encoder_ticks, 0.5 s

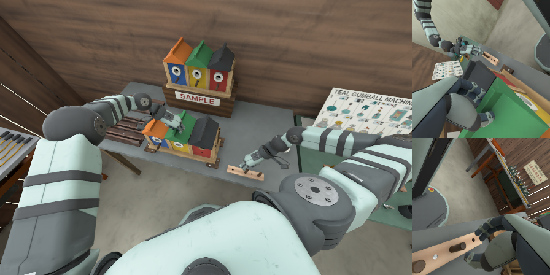R joints 60 92 84 119 39 -17 -152, 265 -309 852, 2 0 -100, 9 100 0, 32, tips 13 17 104, 20 62 105, 5 61 105, -8 33 55. L joints 108 -10 1 56 -60 -42 -74, 520 -28 978, 15 -11 -98, 58 81 0, 17, tips 11 -24 104, 20 -55 105, 5 -52 105, -9 -35 52. Torso joints 797. Base. Camera 113 -26 1517, 50 -19 -85, -35 -94 0
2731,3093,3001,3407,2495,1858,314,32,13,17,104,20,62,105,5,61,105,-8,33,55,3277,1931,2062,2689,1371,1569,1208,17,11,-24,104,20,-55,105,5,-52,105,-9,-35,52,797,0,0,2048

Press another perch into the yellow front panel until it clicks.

2725,3085,2992,3388,2491,1854,305,32,13,17,104,20,62,105,5,62,105,-8,33,55,3261,1931,2061,2677,1378,1564,1206,2,13,-31,102,19,-51,104,5,-50,104,-9,-35,52,796,0,0,2048
